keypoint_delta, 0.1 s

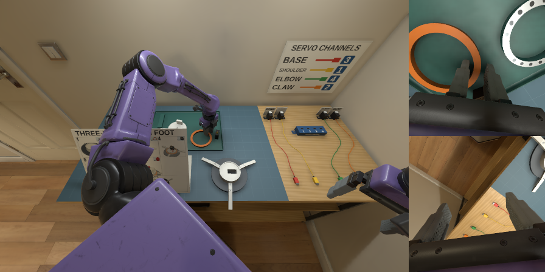R 345 363 79, 0 100 0, -73 0 68, 94. L 23 658 544, 0 100 0, 75 0 66, 27. Base. Head 43 52. Camera 1479, 0 79 62, 100 0 0

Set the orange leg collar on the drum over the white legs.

R500500500 L500502500480499483521499518 B500500500 E500500
